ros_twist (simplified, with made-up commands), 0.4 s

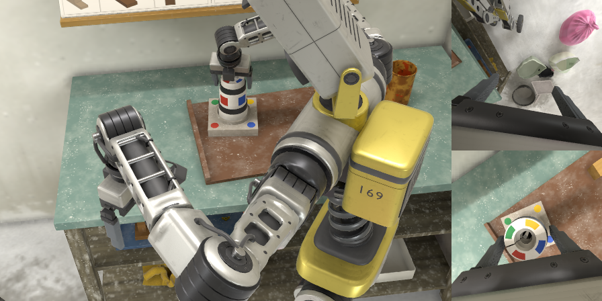R 483 -382 163, 11 -32 -94, -94 -33 0, 90. L 270 343 433, 0 0 -100, 0 100 0, 110. Base. Camera -193 820 1216, 36 -62 -70, -87 -49 -2

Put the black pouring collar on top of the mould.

right_twist: {linear: {x: 0.001, y: 0.002, z: 0.014}, angular: {x: 0.00, y: 0.00, z: 0.00}}
right_gripper: {position: 0.093}
left_twist: {linear: {x: 0.000, y: 0.000, z: 0.000}, angular: {x: 0.00, y: 0.00, z: 0.00}}
left_gripper: {position: 0.110}
cmd_vel: {linear: {x: 0.000, y: 0.000}, angular: {z: 0.000}}
